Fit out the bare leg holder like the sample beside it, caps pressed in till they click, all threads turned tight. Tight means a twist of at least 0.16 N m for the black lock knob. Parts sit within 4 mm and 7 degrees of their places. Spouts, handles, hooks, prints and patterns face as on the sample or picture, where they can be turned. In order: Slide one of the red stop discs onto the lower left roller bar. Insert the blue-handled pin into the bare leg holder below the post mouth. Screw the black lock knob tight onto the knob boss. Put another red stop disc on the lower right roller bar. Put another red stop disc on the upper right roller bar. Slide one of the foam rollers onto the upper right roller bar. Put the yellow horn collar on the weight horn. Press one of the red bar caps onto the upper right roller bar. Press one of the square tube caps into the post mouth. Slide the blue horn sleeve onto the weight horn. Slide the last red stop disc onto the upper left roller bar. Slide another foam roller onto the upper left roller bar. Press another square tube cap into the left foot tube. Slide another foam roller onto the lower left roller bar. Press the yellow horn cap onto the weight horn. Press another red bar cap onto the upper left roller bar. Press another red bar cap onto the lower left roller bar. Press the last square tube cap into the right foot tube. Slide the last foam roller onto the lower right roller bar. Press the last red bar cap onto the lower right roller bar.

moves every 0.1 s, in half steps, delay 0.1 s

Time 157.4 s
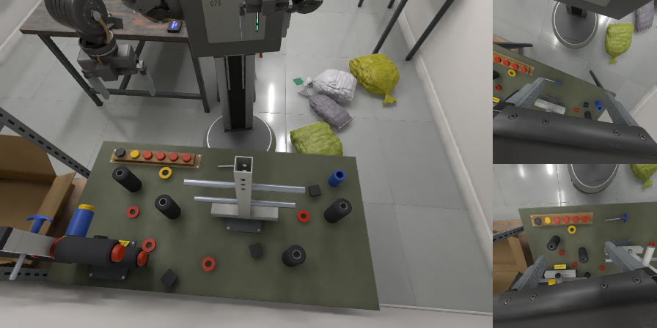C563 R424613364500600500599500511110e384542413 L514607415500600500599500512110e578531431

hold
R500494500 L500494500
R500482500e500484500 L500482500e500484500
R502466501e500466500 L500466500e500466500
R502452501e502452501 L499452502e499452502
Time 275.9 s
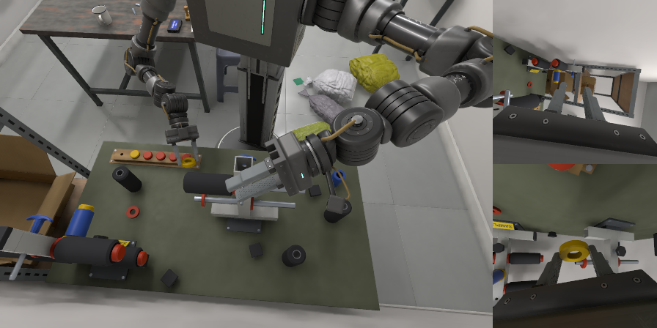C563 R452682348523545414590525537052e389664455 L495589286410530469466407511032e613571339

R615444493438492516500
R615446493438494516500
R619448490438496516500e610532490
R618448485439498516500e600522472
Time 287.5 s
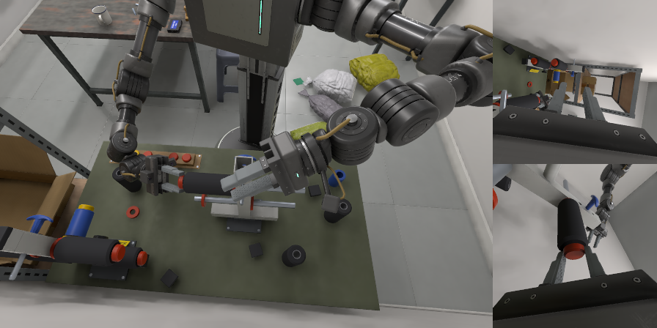C563 R458640311582460460506436577036e402647405 L493589286410530469465407511032e613572339

R529500497
R518500499 L514502497
R504500500
R497500501
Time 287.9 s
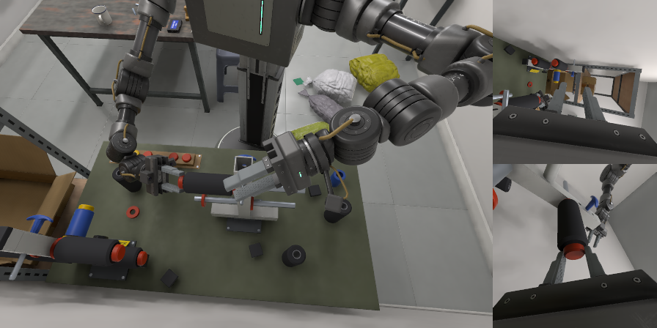C563 R458640311583460461505436577036e401646405 L495589286410530468465407511032e614572339

L500500500
R497500501 L496500500
R497500501 L493500501
hold
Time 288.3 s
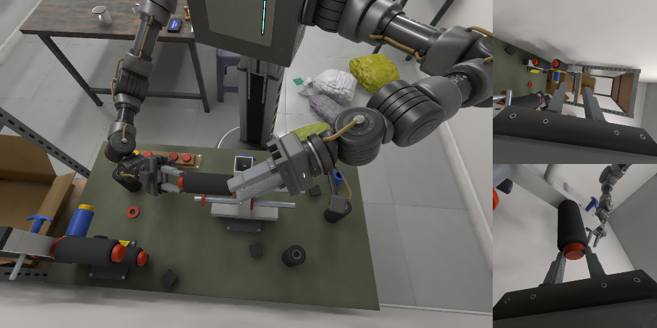C563 R458640311584461462505436577036e400645404 L496589286410530468466407511032e614572339

R495500502500500500516
R495500502 L500498500
R495500502
L499498502
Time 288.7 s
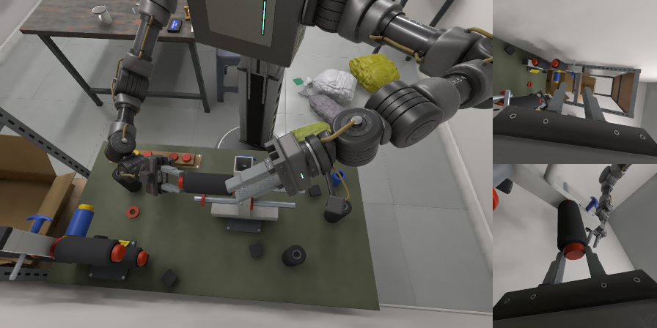C563 R458640311584461462505436577044e400645405 L495589286410530469466407511032e613571338

R500500500 L502500501
R496502500 L504500500
R486504503
R473506508
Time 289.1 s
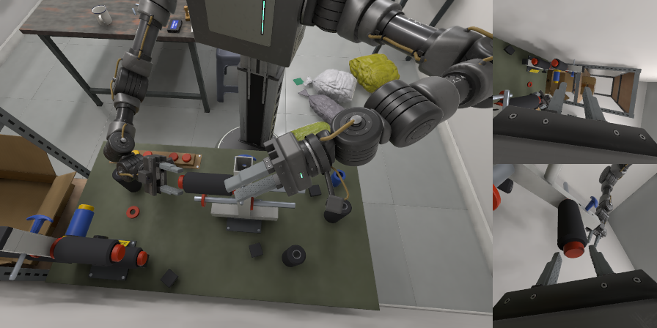C563 R457640312584461462505436577052e400645405 L495589286410530469466407511032e613572339

R464506509
R464506509
R474504507
R490502504
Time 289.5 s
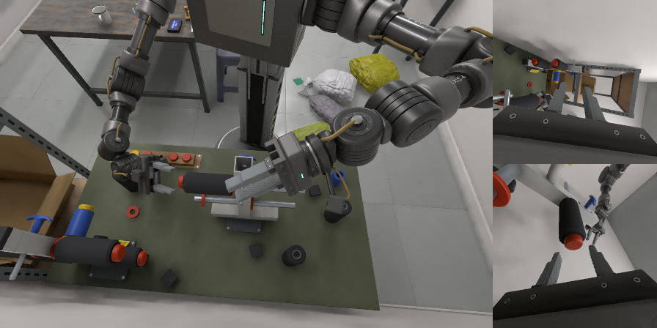C563 R451641313584461461506436576052e397644406 L495589286410530469466407511032e613572339

R497500501
hold
hold
hold
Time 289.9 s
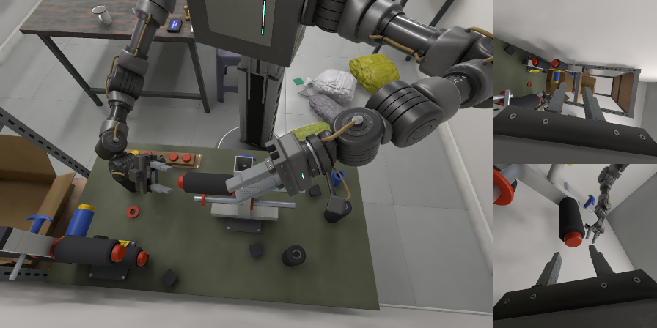C563 R450642314584461462506436576052e396644406 L496589286410530469466407511032e613572339

B500500495
B500500482
B500500464
R495500502 L493500501 B500500448
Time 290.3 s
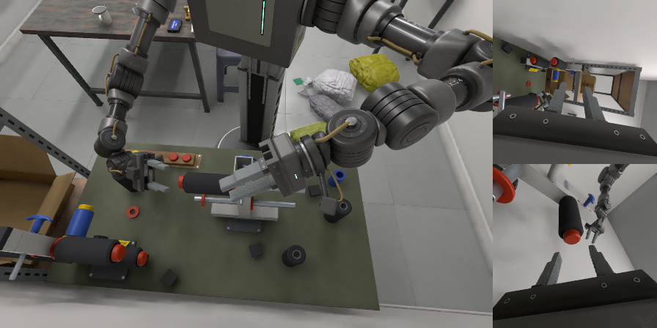C563 R446642315583461459508436576052e395644408 L491589286409529471466407512032e611572337

R490502503 B500500437
B500500435
B500500437
B500500448
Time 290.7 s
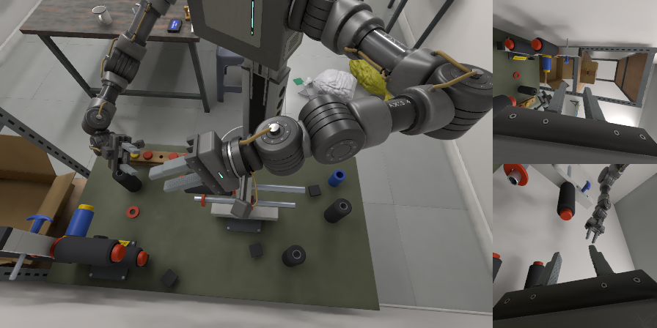C563 R420642329574461445521436574052e388644428 L459589293405530488468407518032e589572321

B500500463
R505498498 B500500482
R505498498 L505500498
hold
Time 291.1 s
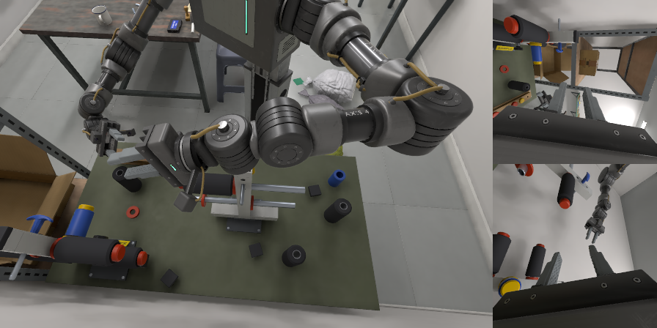C563 R409642338568461438528436571052e385644442 L444589298405530497470407521032e573572313

hold
R500500500
hold
hold
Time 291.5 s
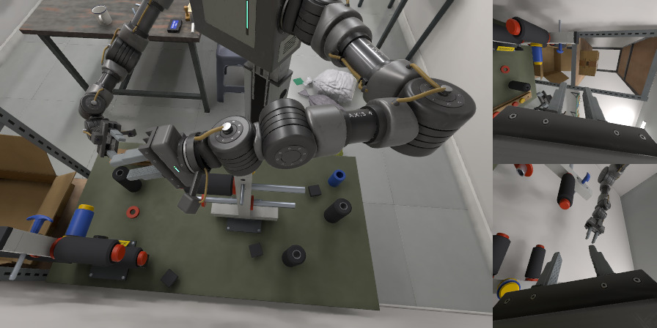C563 R409642337569461438528436571052e386644442 L445589297405530497470407521032e573572313

hold
hold
L506512490497502497530
L514526476490502492500
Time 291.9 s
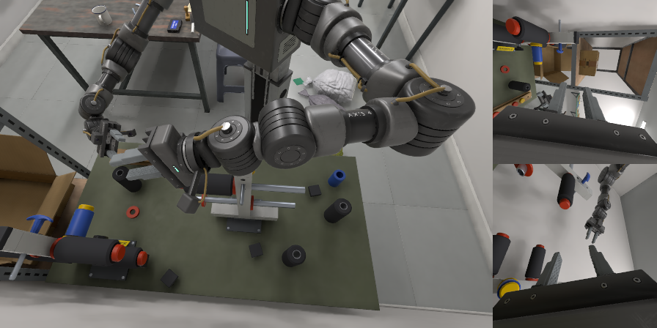C563 R409642337569461438528436571052e386644442 L445589297405530497470407521032e573572313

L526552457483504484500
L538572438476508479500
L549592427471512475500
L559604425468512472500
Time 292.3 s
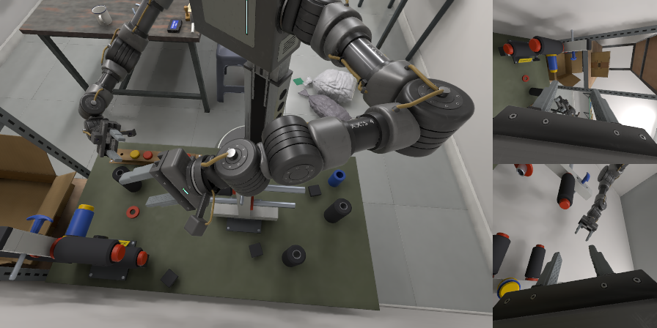C563 R409642337569461438528436571052e386644442 L451601288408540496461414534062e574573313

L565612431469514470500e500502500
L568616439470516468500
L570616449470518468500
L572620456470518468500
